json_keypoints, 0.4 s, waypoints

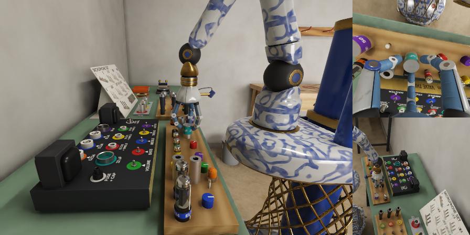R 358 -54 76, -1 0 -100, 34 94 0, 45, tips 0 -31 147, 26 15 147, -26 15 147. Base. Camera 435 577 318, -5 -95 -32, -100 5 1
{"arm": {"points": [358.4, -53.7, 196.0, 346.6, -84.0, 76.1, 368.8, -23.2, 76.0], "thumb": [0.0, -30.9, 146.5], "index": [26.0, 15.1, 146.6], "middle": [-26.0, 15.1, 146.6]}, "base": [0.0, 0.0, 0.000]}

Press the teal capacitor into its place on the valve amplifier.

{"arm": {"points": [358.4, -53.7, 196.1, 348.8, -77.9, 76.1, 366.6, -29.2, 76.1], "thumb": [0.0, -23.5, 146.5], "index": [20.0, 11.5, 146.6], "middle": [-20.0, 11.5, 146.6]}, "base": [0.0, -0.1, 0.000]}
